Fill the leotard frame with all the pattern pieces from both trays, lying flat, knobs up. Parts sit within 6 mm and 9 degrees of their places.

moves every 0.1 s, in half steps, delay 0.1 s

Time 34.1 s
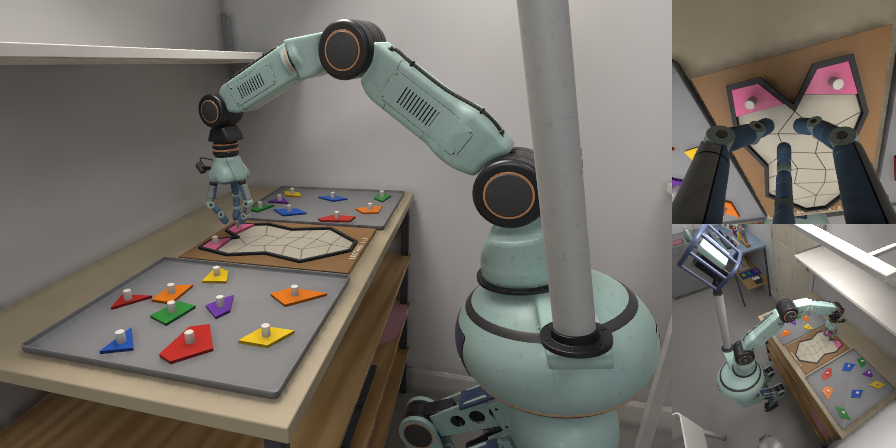C519 R438584504501600500587499550026t500479646i518510647m481511647e512490469

R512496389499494498500
R512500389499494498500
R513502390498494501500
R515502389498494501500
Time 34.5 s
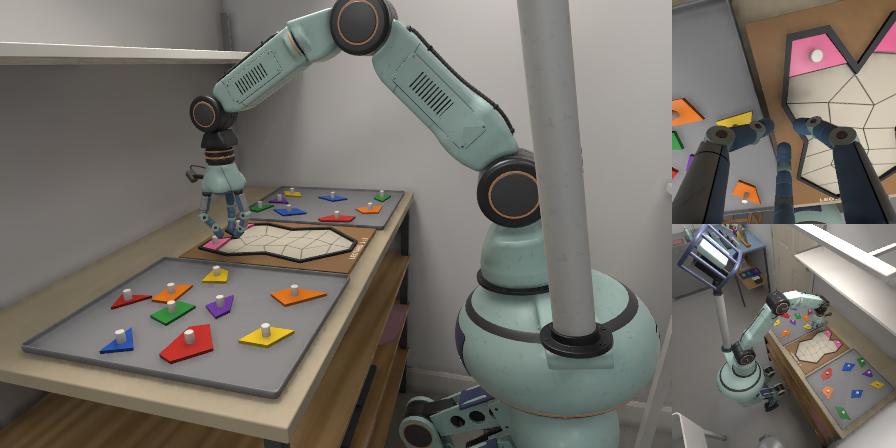C519 R441584480501600500584499554026t500479646i518510647m481511647e516482459

R515504386
R512506386500496500500
R512508389500494500500
R514510388498494501500
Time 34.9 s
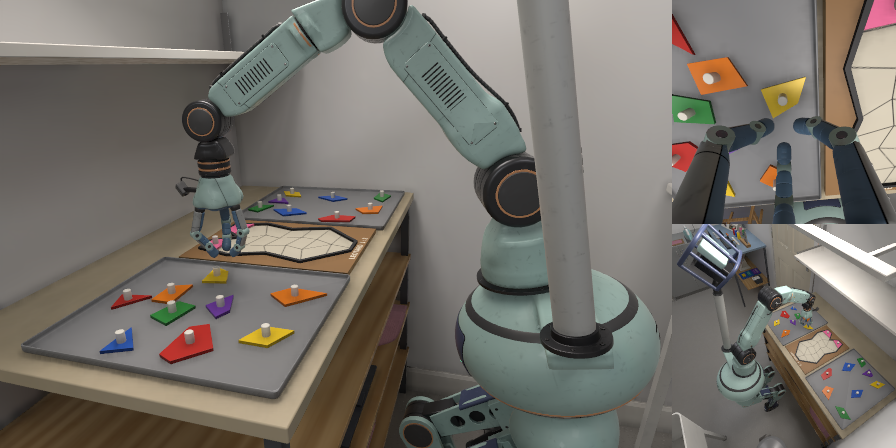C519 R444585455500600501582499557026t500479646i518510647m481511647e519478449

R513510390498494501500
R511510410
R508508430499496498500
R504506456
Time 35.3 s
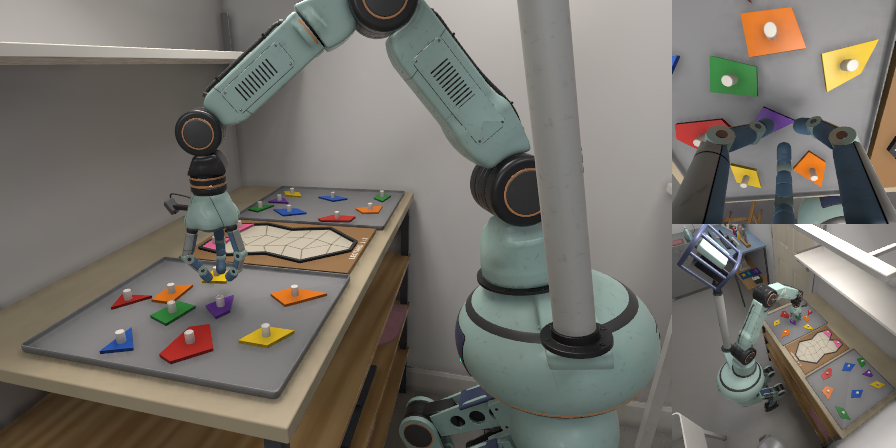C519 R447587435500600501580499560026t500479646i518510647m481511647e520477443

R501504476
R501502492498500501500
hold
hold
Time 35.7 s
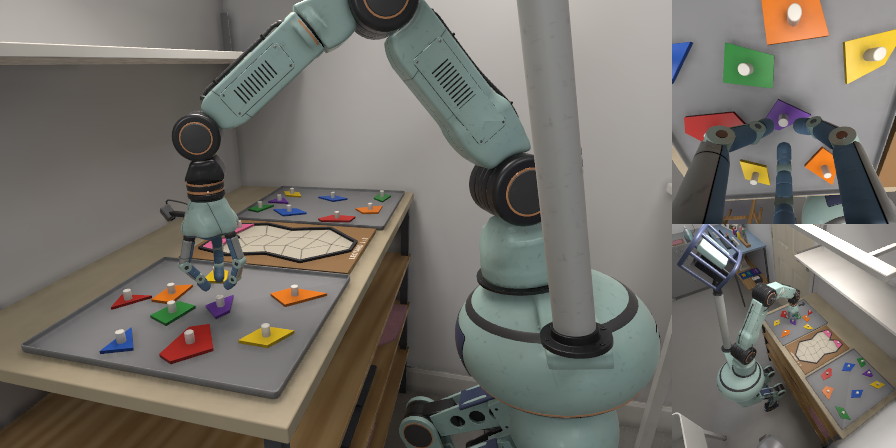C519 R447587431500600500580500561026t500479646i518510647m481511647e520477442

hold
hold
R502514499
R500530497
R499534498
